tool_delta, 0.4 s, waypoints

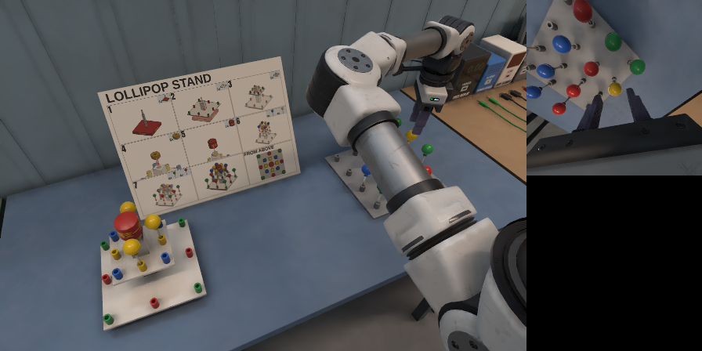R 382 516 679, -1 100 0, 20 0 98, 43. Base. Camera 636, -1 72 70, 100 2 0

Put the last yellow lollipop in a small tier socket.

R500499536500500500497 B500500500
